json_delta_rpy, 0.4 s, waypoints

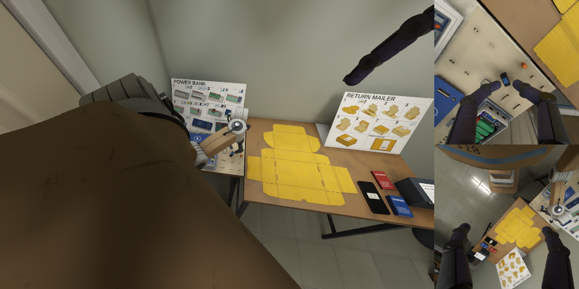R 278 58 600, 0 0 -100, 0 100 0, 126, tips 0 -74 146, 0 74 147. L 353 412 53, 0 0 -100, 15 -99 0, 20, tips 0 19 146, 0 -18 147. Base. Head 60 52. Camera 52 67 684, 30 53 -79, 87 -50 0

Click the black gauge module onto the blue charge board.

{"right": {"position": {"x": 0.0, "y": -0.1, "z": 0.0}}, "left": {"position": {"x": -1.2, "y": 1.6, "z": 0.8}, "rotation": {"roll": 0.2, "pitch": -0.5, "yaw": -32.8}, "thumb": {"thumb_x": 0.0, "thumb_y": 0.1, "thumb_z": 0.0}, "index": {"index_x": 0.0, "index_y": -0.1, "index_z": 0.0}}, "base": {"forward": -0.1, "left": -0.1, "turn_left": 0.0}}
